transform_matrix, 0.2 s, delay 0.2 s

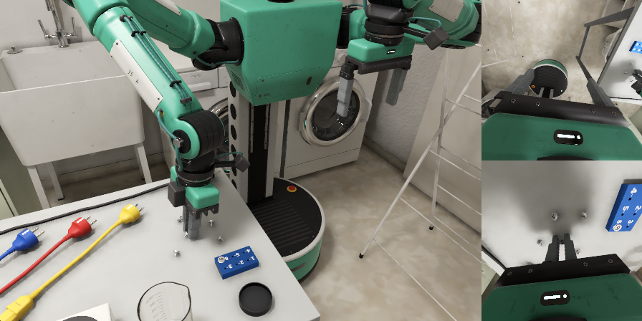R 548 -458 14, 3 -15 -99, 99 16 1, 11. L 571 -91 227, 0 0 -100, 0 -100 0, 110. Camera 1022 -559 507, -75 33 -57, 40 92 0
right matrix: -0.159 0.987 0.031 0.548 0.976 0.161 -0.149 -0.458 -0.152 0.007 -0.988 0.014; gripper: 0.011
left matrix: 1.000 0.000 -0.002 0.571 0.000 -1.000 0.002 -0.091 -0.002 -0.002 -1.000 0.227; gripper: 0.110

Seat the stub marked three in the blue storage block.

right matrix: -0.102 0.994 0.043 0.553 0.990 0.106 -0.094 -0.457 -0.098 0.033 -0.995 0.036; gripper: 0.000
left matrix: 1.000 0.000 -0.001 0.571 0.000 -1.000 0.001 -0.092 -0.001 -0.001 -1.000 0.227
